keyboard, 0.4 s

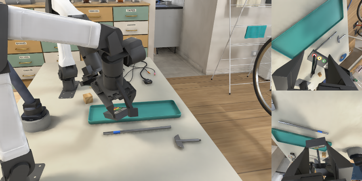R -48 358 555, -6 92 38, -82 17 -54, 54. L -78 345 695, 39 88 -28, 71 -48 -52, 75. Camera 477, 0 46 89, 100 0 0

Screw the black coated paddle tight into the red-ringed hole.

R> x10 L> a31 f16 w5 k18 q41 j13 x1
